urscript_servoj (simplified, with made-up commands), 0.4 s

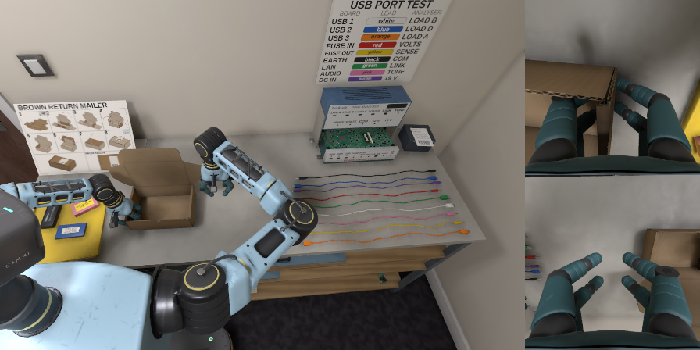R joints 62 51 -60 105 75 -102 -43, 471 -232 1067, 0 0 -100, 0 100 0, 26, tips 19 -21 131, 19 21 131, -19 21 131, -19 -21 131. L joints 79 27 -115 81 88 -54 -33, 483 113 869, 0 -11 -99, -3 99 -11, 5, tips 19 10 129, 19 -11 128, -19 -13 129, -19 8 129. Torso joints 821. Base. Camera -60 -315 1849, 59 -7 -80, -8 -100 3
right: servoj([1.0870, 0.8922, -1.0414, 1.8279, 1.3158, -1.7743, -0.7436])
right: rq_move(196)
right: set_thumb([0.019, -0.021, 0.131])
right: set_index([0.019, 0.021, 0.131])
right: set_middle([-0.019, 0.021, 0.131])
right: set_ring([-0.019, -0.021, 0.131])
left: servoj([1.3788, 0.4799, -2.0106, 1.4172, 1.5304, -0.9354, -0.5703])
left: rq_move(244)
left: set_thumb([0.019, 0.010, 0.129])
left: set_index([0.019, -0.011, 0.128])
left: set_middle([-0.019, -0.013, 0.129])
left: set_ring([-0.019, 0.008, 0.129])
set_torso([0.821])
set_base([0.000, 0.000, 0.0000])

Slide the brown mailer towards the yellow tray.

right: servoj([1.0868, 0.8928, -1.0414, 1.8289, 1.3154, -1.7738, -0.7434])
right: set_index([0.019, 0.021, 0.132])
right: set_middle([-0.019, 0.021, 0.132])
left: servoj([1.3781, 0.4797, -2.0097, 1.4156, 1.5330, -0.9362, -0.5728])
left: rq_move(214)
left: set_thumb([0.019, 0.021, 0.129])
left: set_index([0.019, -0.022, 0.129])
left: set_middle([-0.019, -0.023, 0.129])
left: set_ring([-0.019, 0.020, 0.129])
set_base([0.000, 0.000, -0.0001])
